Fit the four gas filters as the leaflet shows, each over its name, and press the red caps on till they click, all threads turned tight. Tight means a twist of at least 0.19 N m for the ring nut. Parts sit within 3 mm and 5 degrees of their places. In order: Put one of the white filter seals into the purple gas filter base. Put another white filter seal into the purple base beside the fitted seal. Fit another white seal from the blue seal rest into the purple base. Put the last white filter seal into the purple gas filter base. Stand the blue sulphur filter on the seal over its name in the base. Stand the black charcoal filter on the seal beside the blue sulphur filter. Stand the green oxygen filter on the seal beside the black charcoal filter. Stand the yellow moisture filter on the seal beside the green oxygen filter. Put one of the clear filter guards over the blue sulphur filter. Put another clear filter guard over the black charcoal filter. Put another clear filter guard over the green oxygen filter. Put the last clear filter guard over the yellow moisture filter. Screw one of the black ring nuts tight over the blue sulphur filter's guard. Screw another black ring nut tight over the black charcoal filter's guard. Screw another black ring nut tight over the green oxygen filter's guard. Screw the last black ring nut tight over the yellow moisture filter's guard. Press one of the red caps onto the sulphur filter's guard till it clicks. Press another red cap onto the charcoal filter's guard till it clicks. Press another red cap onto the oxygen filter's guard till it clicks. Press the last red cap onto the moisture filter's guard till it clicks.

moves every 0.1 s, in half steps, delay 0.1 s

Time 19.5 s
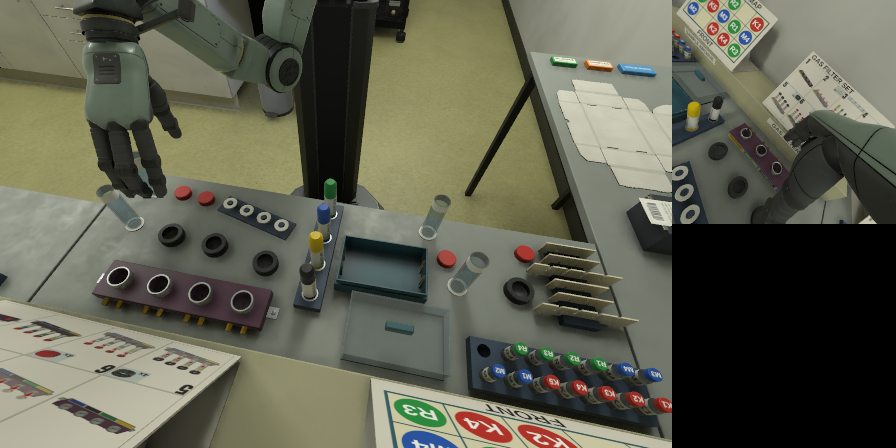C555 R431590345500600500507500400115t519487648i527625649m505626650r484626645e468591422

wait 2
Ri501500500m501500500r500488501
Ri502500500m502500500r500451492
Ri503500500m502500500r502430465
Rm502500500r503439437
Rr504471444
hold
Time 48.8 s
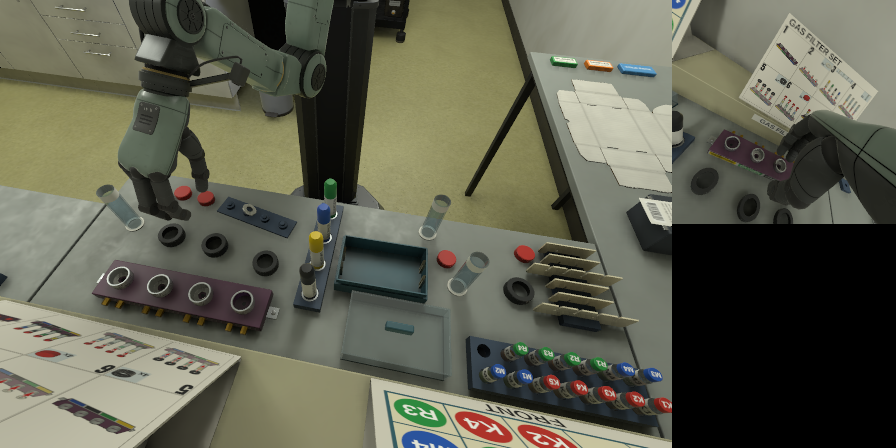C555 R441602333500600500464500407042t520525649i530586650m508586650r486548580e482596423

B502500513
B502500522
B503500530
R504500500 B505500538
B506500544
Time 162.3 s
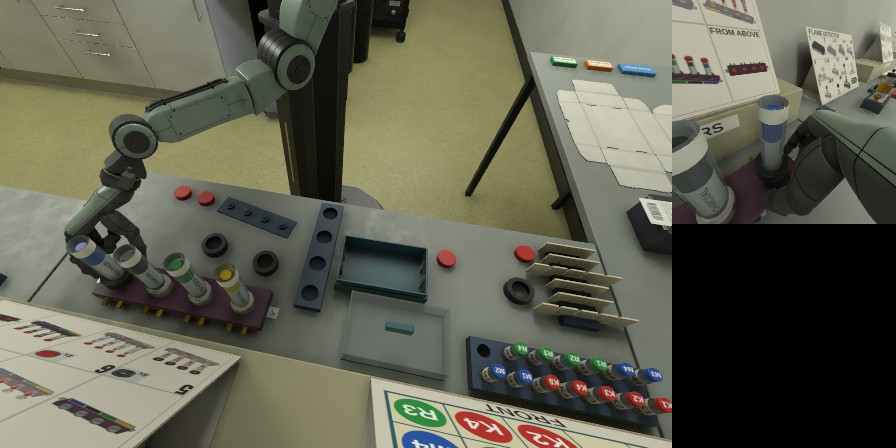C555 R392643321518586453407500463042t520513649i520598650m508552589r487548579e476586417

R526500517500506500500
R522500536500516500500
R536504534502526500500
R553504520502532500500i501493501
R558502497500536500500i501492501
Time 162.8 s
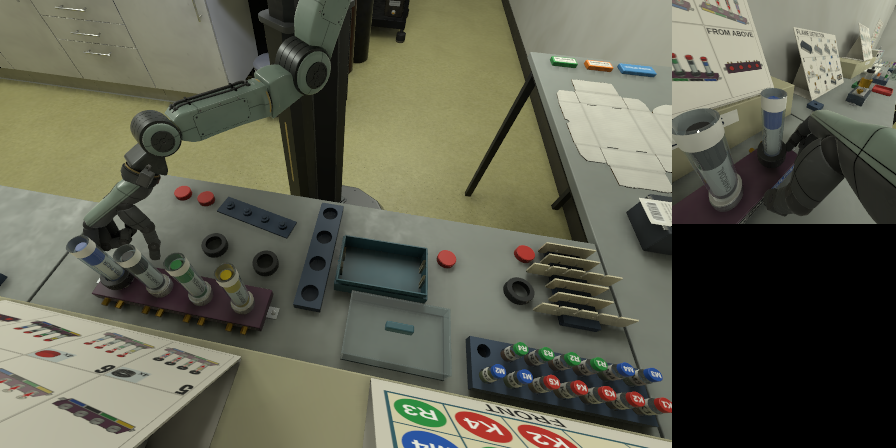C555 R399643327511587452403500477045t520513649i518604649m508552589r487548579e484592422

R556502476500536500500i502491501
R549504472500528500500i503489500
R539504488498512498500i504488500
R515502508498494498500
R478500533500478498500i500502500
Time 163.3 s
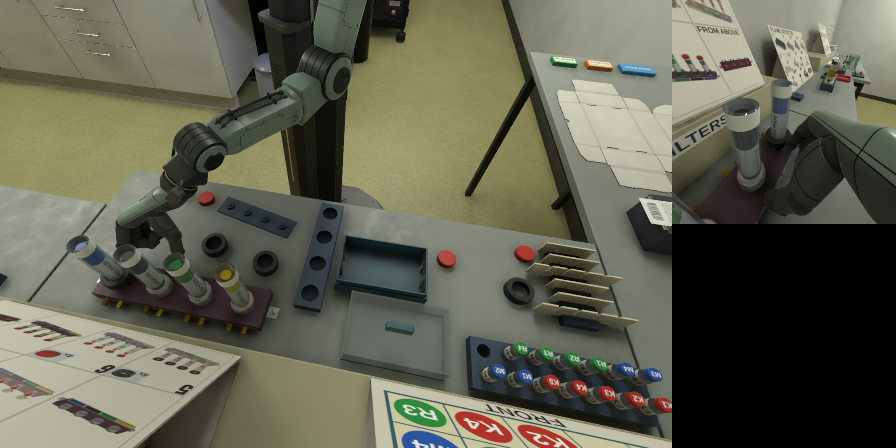C555 R410643325499587450400500501040t520513649i521594650m508552589r487548579e496596423

R449498544500470500500i499505500
R433498530500468500500
R427502498500466500500i499503500
R432500467500468500500
R459498442500476500500
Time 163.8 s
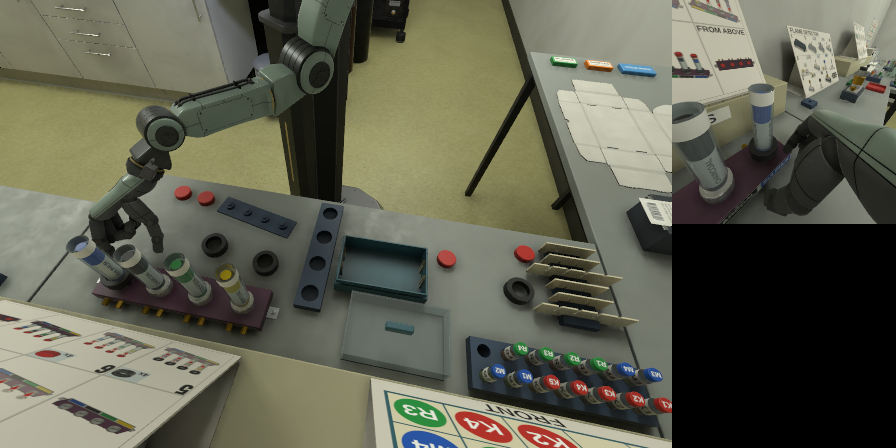C555 R395644330514587452404500472042t520513649i520598650m508552589r487548579e485593424

R491496437500484500500
R516498462500492502500
R528498495
R525500525500508500500
R516500536500514500500
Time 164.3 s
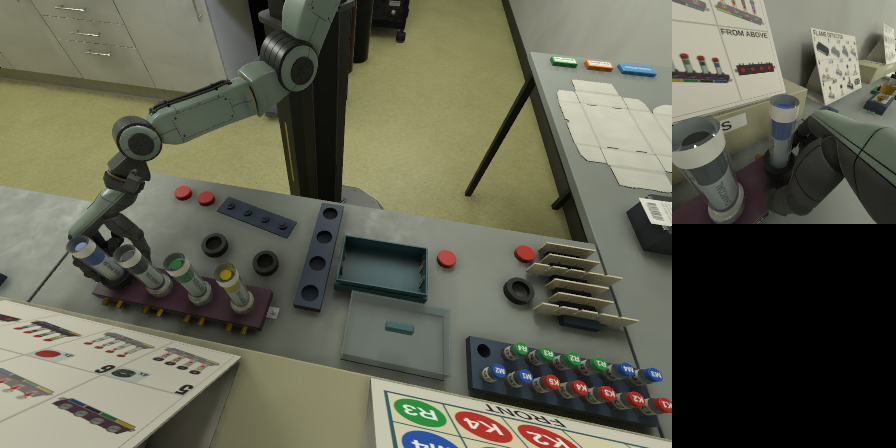C555 R395643322518587454407500463045t520513649i519603650m508552589r487548579e477587417

R511502525i501493500
Ri501492500
hold
Ri501492500
R510500499500504498500
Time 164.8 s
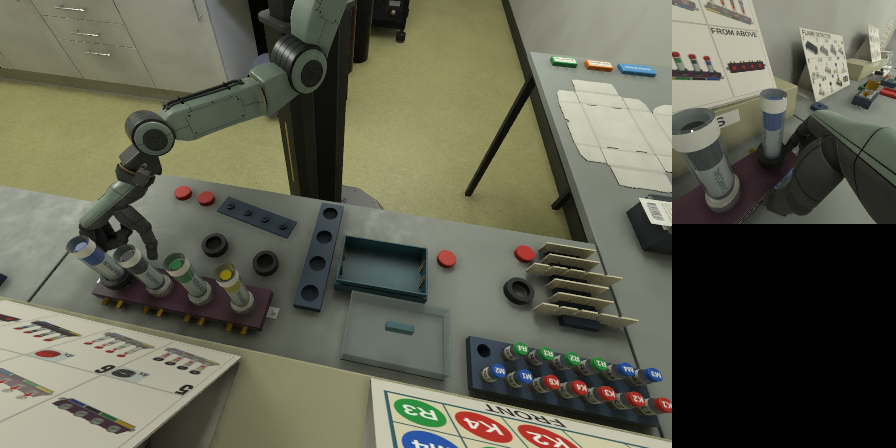C555 R396643326515587453405499469044t520513649i519601650m508552589r487548579e482590421

R533502506500518498500i502492500
R553502506500530500500i502492501
R559502491500534500500i502491501
R557502471500534500500
R547504472500526500500i504491500
